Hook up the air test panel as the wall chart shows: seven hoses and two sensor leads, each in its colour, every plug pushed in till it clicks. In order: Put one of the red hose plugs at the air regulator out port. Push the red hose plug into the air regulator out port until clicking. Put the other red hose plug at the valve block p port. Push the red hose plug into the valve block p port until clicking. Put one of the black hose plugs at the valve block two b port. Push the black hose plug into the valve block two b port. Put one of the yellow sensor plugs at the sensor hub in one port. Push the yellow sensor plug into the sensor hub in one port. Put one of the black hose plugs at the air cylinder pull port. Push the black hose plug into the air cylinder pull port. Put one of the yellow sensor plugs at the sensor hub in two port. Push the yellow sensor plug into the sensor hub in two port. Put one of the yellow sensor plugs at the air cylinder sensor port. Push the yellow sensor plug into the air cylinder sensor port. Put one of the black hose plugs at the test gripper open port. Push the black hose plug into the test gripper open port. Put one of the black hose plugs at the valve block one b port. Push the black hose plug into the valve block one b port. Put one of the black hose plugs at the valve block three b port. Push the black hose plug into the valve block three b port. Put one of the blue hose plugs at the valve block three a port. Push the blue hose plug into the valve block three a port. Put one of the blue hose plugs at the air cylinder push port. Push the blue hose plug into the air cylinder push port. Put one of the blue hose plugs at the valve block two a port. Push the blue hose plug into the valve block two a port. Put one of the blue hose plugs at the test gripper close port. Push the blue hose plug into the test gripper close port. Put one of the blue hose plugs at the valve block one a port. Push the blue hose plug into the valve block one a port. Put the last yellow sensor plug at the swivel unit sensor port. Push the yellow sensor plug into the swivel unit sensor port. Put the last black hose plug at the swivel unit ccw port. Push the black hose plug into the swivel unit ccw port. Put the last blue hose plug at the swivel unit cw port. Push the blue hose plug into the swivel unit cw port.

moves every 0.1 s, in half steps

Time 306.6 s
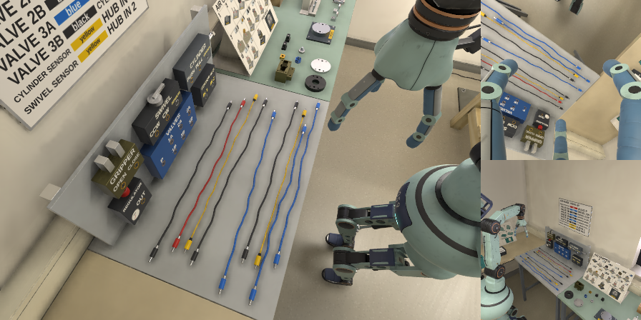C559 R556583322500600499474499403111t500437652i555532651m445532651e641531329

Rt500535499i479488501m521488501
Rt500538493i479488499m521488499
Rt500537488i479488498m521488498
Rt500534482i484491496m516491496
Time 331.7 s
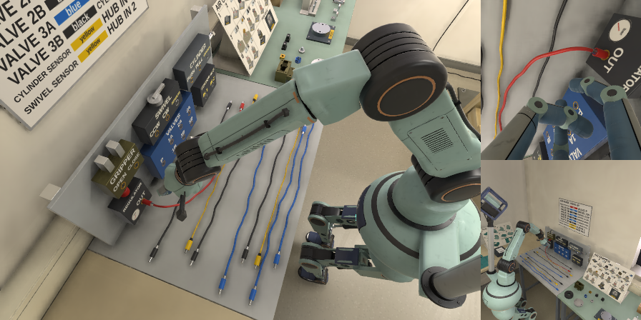C559 R460670333465591520421459546031t500528602i518510647m481511646e555565327

R552494591500540497500
R550496595500540497500
R549498597497540497500
R546498594497538497500
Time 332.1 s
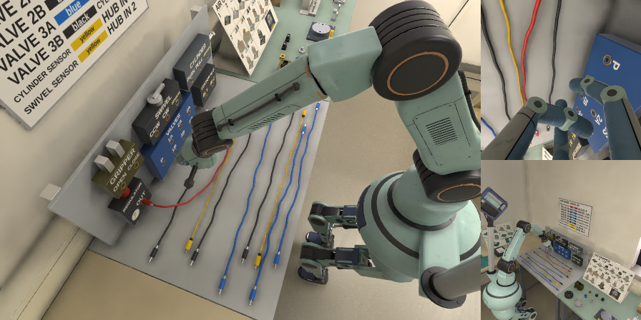C559 R471669353473592528438462568031t500528602i518510647m481511646e559561333

R546498594500538497500
R548500595500538497500
R548500595499540499500
R548498595499540499500
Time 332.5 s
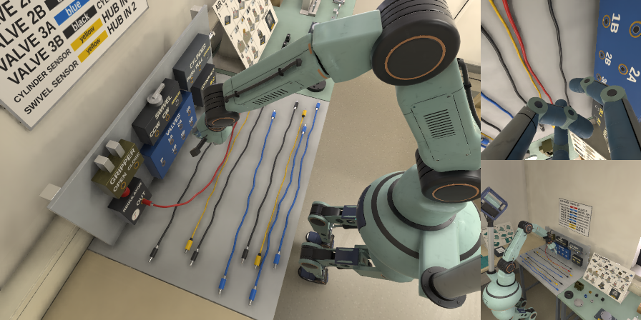C559 R482669374484593533459463584031t500528602i518510647m481511646e562560339

R546498596499538499500
R546498596499538499500
R546500596499538499500
R546504596499538499500
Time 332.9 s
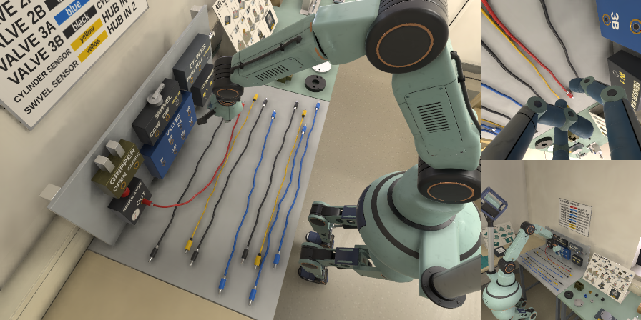C559 R490668392493594534481465592031t500528602i518510647m481511646e563561347

R546508599499540499500
R543518596499540499500
R539528592499538501500
R528542577499534501500
